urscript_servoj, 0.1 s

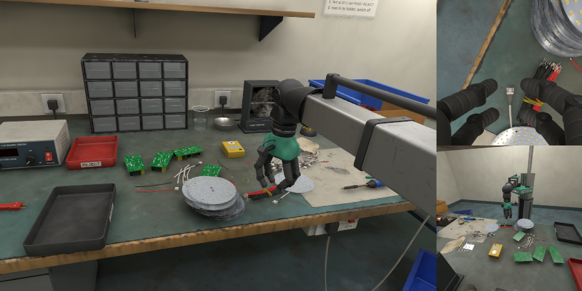R joints -48 154 143 0 -90 -28, 565 582 77, 0 0 -100, 24 97 0, 24, tips 18 -20 147, 18 20 147, -18 19 147, -18 -20 147. Torso joints 753. Camera -85 409 496, 79 43 -43, 50 -86 5
servoj([-0.8462, 0.154, 0.143, -0.0003, -1.5717, -0.4819])
rq_move(207)
set_thumb([0.018, -0.020, 0.147])
set_index([0.018, 0.020, 0.147])
set_middle([-0.018, 0.019, 0.147])
set_ring([-0.018, -0.020, 0.147])
set_torso([0.753])

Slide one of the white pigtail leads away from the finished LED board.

servoj([-0.8446, 0.155, 0.144, -0.0019, -1.5702, -0.4800])
rq_move(206)
set_middle([-0.018, 0.020, 0.147])
